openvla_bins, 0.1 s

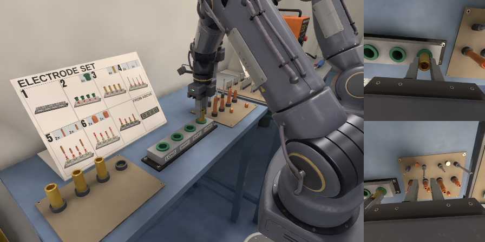R 128 -189 937, 0 87 50, 63 -39 67, 26. L 72 -32 805, 1 86 50, 64 -39 67, 25. Base. Camera 448, 0 -86 -50

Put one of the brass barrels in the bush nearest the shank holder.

128 128 128 128 128 128 61 128 130 129 128 128 128 27 128 128 128
